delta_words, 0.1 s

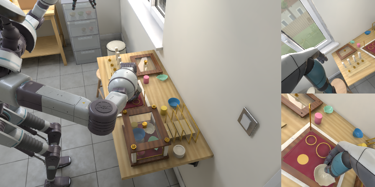R -76 1015 1004, -47 87 -16, 83 50 25, 0, tips 21 48 153, 34 68 154, 9 67 155. L -398 623 1526, 0 100 0, -97 0 -25, 119, tips 21 14 152, 30 -130 154, 6 -130 154. Base. Camera 1067, 1 70 72, 100 -1 0

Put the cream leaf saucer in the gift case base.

R right 0 open 6t500495500i500505500m500506500 B500500500
